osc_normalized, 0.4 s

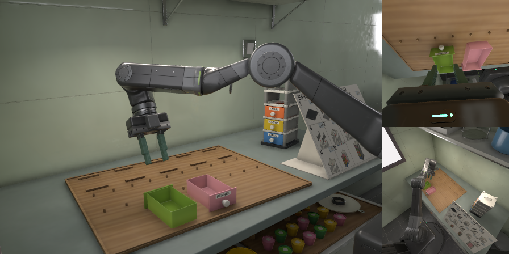R 563 442 132, -45 4 -89, -9 -100 0, 41. Base. Camera -129 837 410, 78 -58 -24, -60 -80 -3

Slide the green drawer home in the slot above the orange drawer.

[-0.012, 0.030, -0.215, 0.000, 0.001, 0.052, 0.26, 0.000, 0.000, 0.000]
